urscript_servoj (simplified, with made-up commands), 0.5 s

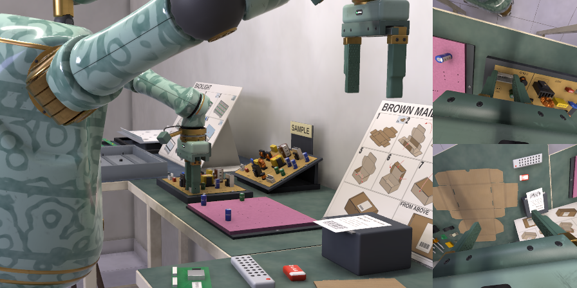R joints 139 58 -109 78 -126 138 147, 505 -426 323, 0 0 -100, 0 100 0, 110. L joints 107 63 -115 122 108 -86 89, 415 289 35, 0 0 -100, -10 100 0, 32. Torso joints 265. Base. Camera 26 -1262 374, 28 95 -14, 96 -28 0
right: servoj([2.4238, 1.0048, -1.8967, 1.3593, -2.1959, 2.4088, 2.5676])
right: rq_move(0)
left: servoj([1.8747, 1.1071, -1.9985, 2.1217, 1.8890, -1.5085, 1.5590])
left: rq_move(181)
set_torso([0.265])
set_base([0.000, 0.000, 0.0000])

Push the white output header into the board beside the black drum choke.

right: servoj([2.4257, 1.0040, -1.8976, 1.3577, -2.1963, 2.4104, 2.5655])
left: servoj([1.8782, 1.1073, -1.9978, 2.1238, 1.8992, -1.5155, 1.5617])
left: rq_move(146)
set_base([0.000, 0.000, -0.0001])
